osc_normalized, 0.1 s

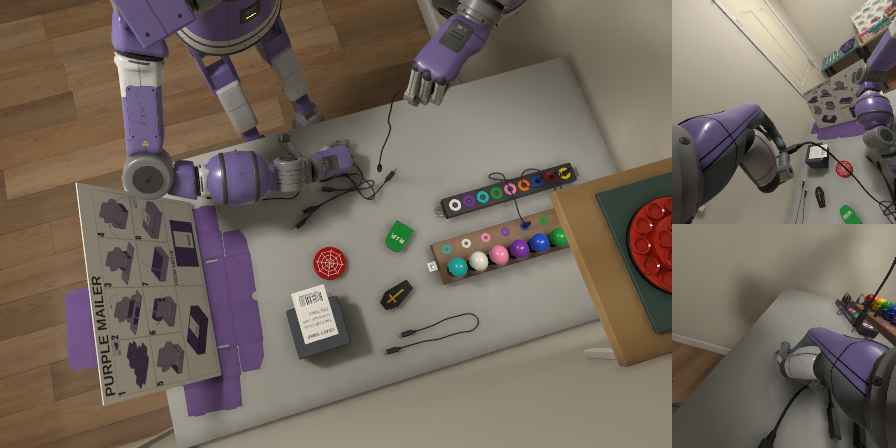R 335 23 -12, -30 25 -92, 41 90 12, 0, tips 40 80 91, 20 42 64, 5 40 64, -9 37 59. L 490 75 466, 22 -27 -94, -19 93 -32, 0, tips 18 -36 107, 19 -56 108, 7 -45 63, -10 -43 56. Base. Camera 711 -257 1181, -19 14 -97, 58 81 1

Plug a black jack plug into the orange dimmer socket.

[0.000, 0.000, 0.000, 0.000, 0.000, 0.000, 1.00, 0.000, 0.000, 0.000, 0.000, 0.000, 0.000, 0.000, 0.000, 0.000, 0.000, 0.000, 0.000, 0.000, 0.000, 0.000, 0.000, 0.000, 0.000, 1.00, 0.000, 0.000, 0.000, 0.000, 0.000, 0.000, 0.000, 0.000, 0.000, 0.000, 0.000, 0.000, 0.000, 0.000, 0.000]
